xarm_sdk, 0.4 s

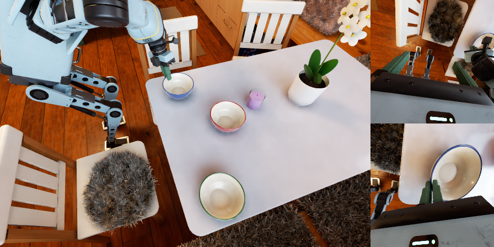R 437 -330 796, 15 -24 -96, 49 -83 28, 5. L 427 -71 1055, 0 0 -100, 0 -100 0, 110. Camera 304 -981 1391, 18 53 -83, 95 -32 0
right.set_servo_cartesian([437.3, -329.6, 795.9, 163.7, -0.3, 30.6])
right.set_gripper_position(39)
left.set_servo_cartesian([426.6, -71.4, 1055.5, 180.0, 0.0, 0.1])
left.set_gripper_position(850)

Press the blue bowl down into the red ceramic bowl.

right.set_servo_cartesian([450.9, -352.7, 855.3, 163.9, -0.2, 30.4])
right.set_gripper_position(1)
left.set_servo_cartesian([426.5, -71.3, 1055.6, 180.0, 0.0, 0.1])
